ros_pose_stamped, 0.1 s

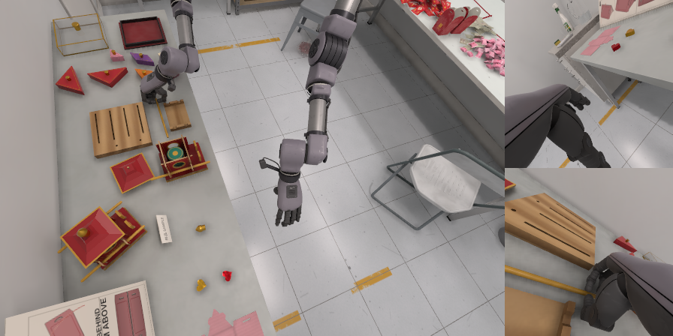R 137 -454 798, 0 0 -100, 0 -100 0, 0, tips 15 35 108, 21 53 110, 5 44 74, -11 40 66, -27 38 59. L 609 -15 814, 0 0 -100, -100 0 0, 96, tips 15 12 123, 26 -105 124, 5 -106 125, -16 -106 122, -40 -102 103. Base. Camera 806 -202 1570, -41 13 -90, 10 99 10
right_pose: {position: {x: 0.1368, y: -0.4542, z: 0.7976}, orientation: {x: -1.000, y: -0.001, z: -0.002, w: 0.001}}
right_gripper: {position: 0.0000}
right_thumb: {thumb_x: 0.0155, thumb_y: 0.0351, thumb_z: 0.1082}
right_index: {index_x: 0.0213, index_y: 0.0526, index_z: 0.1096}
right_middle: {middle_x: 0.0050, middle_y: 0.0435, middle_z: 0.0741}
right_ring: {ring_x: -0.0113, ring_y: 0.0399, ring_z: 0.0657}
right_little: {little_x: -0.0271, little_y: 0.0377, little_z: 0.0591}
left_pose: {position: {x: 0.6093, y: -0.0146, z: 0.8143}, orientation: {x: -0.707, y: 0.707, z: 0.000, w: 0.000}}
left_gripper: {position: 0.0960}
left_thumb: {thumb_x: 0.0150, thumb_y: 0.0120, thumb_z: 0.1231}
left_index: {index_x: 0.0259, index_y: -0.1054, index_z: 0.1244}
left_middle: {middle_x: 0.0050, middle_y: -0.1062, middle_z: 0.1253}
left_ring: {ring_x: -0.0161, ring_y: -0.1063, ring_z: 0.1217}
left_little: {little_x: -0.0397, little_y: -0.1020, little_z: 0.1032}
base: {forward: 0.0000, left: 0.0000, turn_left: 0.000}

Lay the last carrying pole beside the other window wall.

right_pose: {position: {x: 0.1358, y: -0.4538, z: 0.7959}, orientation: {x: -1.000, y: -0.001, z: -0.001, w: 0.001}}
right_thumb: {thumb_x: 0.0165, thumb_y: 0.0401, thumb_z: 0.1052}
right_index: {index_x: 0.0214, index_y: 0.0466, index_z: 0.1056}
right_middle: {middle_x: 0.0050, middle_y: 0.0435, middle_z: 0.0711}
right_ring: {ring_x: -0.0113, ring_y: 0.0399, ring_z: 0.0627}
right_little: {little_x: -0.0271, little_y: 0.0377, little_z: 0.0571}
left_pose: {position: {x: 0.6093, y: -0.0142, z: 0.8143}, orientation: {x: -0.707, y: 0.707, z: 0.000, w: 0.000}}
